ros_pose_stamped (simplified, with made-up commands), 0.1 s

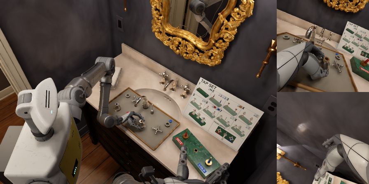R 582 -144 688, 50 85 -13, 86 -51 -3, 104, tips 9 -10 133, 25 112 135, 7 113 135, -11 113 131. L 407 396 65, 78 -25 -58, -30 -95 0, 40, tips 14 -23 134, 26 -78 135, 7 -80 135, -11 -46 60. Base. Camera 402 -435 1288, -1 67 -74, 100 0 -1
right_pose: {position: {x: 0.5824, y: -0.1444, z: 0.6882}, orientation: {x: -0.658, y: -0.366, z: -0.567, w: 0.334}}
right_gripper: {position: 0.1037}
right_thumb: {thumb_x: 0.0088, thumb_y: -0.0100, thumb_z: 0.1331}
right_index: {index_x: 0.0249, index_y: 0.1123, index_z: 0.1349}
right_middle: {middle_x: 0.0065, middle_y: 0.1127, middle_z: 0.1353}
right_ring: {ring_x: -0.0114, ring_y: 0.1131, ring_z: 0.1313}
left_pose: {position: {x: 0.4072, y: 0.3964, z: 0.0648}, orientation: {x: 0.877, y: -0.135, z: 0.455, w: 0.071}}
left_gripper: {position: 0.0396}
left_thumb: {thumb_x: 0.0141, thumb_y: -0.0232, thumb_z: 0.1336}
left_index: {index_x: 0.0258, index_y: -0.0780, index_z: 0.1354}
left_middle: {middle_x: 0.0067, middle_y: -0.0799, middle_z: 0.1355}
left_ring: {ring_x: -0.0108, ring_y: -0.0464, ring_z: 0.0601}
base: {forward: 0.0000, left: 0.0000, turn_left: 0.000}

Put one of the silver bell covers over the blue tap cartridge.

right_pose: {position: {x: 0.5831, y: -0.1446, z: 0.6878}, orientation: {x: -0.658, y: -0.366, z: -0.567, w: 0.334}}
left_pose: {position: {x: 0.4488, y: 0.3680, z: 0.0847}, orientation: {x: 0.871, y: -0.171, z: 0.452, w: 0.090}}
left_gripper: {position: 0.0251}
left_thumb: {thumb_x: 0.0151, thumb_y: -0.0397, thumb_z: 0.1303}
left_index: {index_x: 0.0252, index_y: -0.0716, index_z: 0.1343}
left_middle: {middle_x: 0.0061, middle_y: -0.0699, middle_z: 0.1331}
left_ring: {ring_x: -0.0108, ring_y: -0.0464, ring_z: 0.0600}
